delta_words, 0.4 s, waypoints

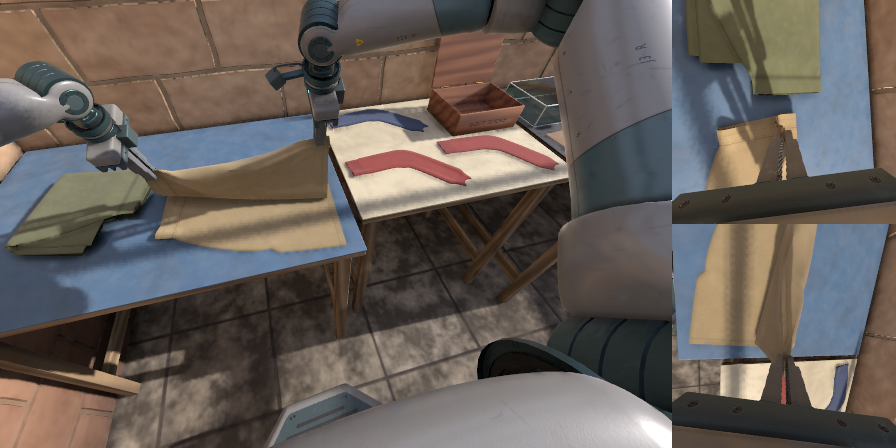R -41 373 577, -8 94 34, -20 -35 91, 7. L -473 441 527, -8 94 34, -20 -35 91, 6. Base. Head -19 50. Camera 566, 0 77 63, 100 0 0

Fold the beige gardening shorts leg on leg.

R left 12 up 46 away 48 tipnear 5 tipright 1 open 1 L left 6 up 25 away 27 tipnear 4 tipright 1 open 1 B500500500
